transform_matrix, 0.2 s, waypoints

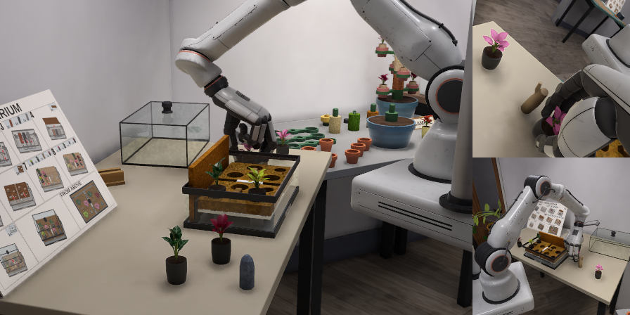R 539 149 53, 0 0 -100, -77 -64 0, 29, tips 21 40 177, 33 90 178, 9 91 178, -14 58 82, -30 58 74. Base. Camera -567 1185 526, 71 -64 -30, -67 -74 0
matrix: 0.644 -0.765 -0.002 0.539 -0.765 -0.644 0.003 0.149 -0.004 0.000 -1.000 0.053; gripper: 0.029; thumb: 0.021 0.040 0.177; index: 0.033 0.090 0.178; middle: 0.009 0.091 0.178; ring: -0.014 0.058 0.082; little: -0.030 0.058 0.074
base: 0.000 0.000 0.000

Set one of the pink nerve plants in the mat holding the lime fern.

matrix: 0.652 -0.759 -0.001 0.539 -0.759 -0.652 0.002 0.149 -0.003 -0.001 -1.000 0.083; gripper: 0.015; thumb: 0.022 0.050 0.175; index: 0.033 0.085 0.177; middle: 0.008 0.086 0.176; ring: -0.015 0.059 0.081; little: -0.030 0.058 0.072
